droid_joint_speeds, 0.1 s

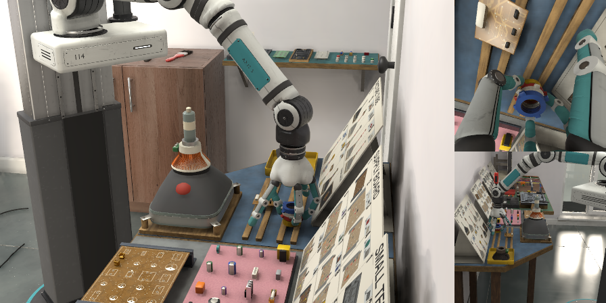R joints -21 78 58 0 44 9, 680 239 34, 0 0 -100, 98 21 0, 46, tips 0 -30 146, 104 -33 137, 19 25 146, -19 26 147, -103 -34 137. Torso joints 809. Base. Camera 1675 -618 710, -77 52 -37, 57 82 -2

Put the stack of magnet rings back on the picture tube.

[0.00, -0.22, 0.18, 0.00, 0.03, 0.00, 0.80, 0.000, 0.000, 0.000, -0.016, 0.005, 0.014, 0.000, 0.000, 0.000, 0.000, 0.000, 0.000, 0.020, 0.006, 0.016, 0.000, 0.000, 0.000, 0.00]
